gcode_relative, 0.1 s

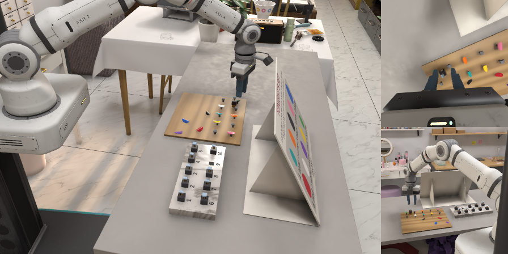R 702 277 86, 0 0 -100, -43 -90 0, 31. Base. Camera 606 -848 699, -6 82 -57, 100 9 1

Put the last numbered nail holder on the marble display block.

G91 G1 X0.4 Y3.7 Z-3.6 A0.1 B-0.1 C5.3 S31.0
